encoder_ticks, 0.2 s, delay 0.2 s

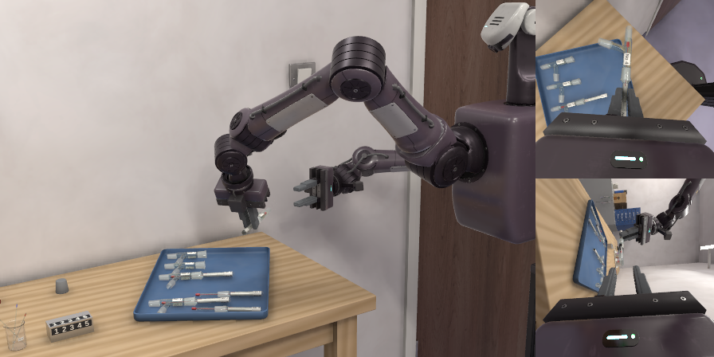R joints 67 -8 -70 45 -43 48 127, 494 293 149, -34 94 0, -1 0 100, 30. L joints 14 134 -44 108 -21 49 -112, 385 493 146, 31 -36 -88, -76 -65 0, 10. Torso joints 640. Camera -916 1176 633, 84 -47 -25, -50 -87 -3
2814,1961,1248,2559,1560,2598,3495,30,2210,3574,1545,3275,1807,2607,776,10,640

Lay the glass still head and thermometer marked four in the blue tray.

2815,1961,1247,2555,1560,2602,3495,30,2310,3557,1479,3334,1773,2428,1002,0,640
